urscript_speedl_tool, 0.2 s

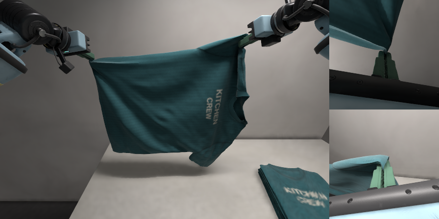R 281 5 555, -26 41 88, 96 -2 29, 3. L -277 48 555, 14 41 90, -99 14 9, 3. Base. Head 0 26. Camera 1471, 0 43 90, 100 0 0

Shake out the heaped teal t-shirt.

speedl(in_tool([-0.019, 0.071, 0.147, -0.14, 0.21, 0.03]), a=5) # right
rq_move(243) # right
speedl(in_tool([-0.003, -0.003, 0.158, -0.02, -0.23, 0.05]), a=5) # left
rq_move(255) # left
set_base([0.000, 0.000, 0.00])
set_head([0.00, 0.00])
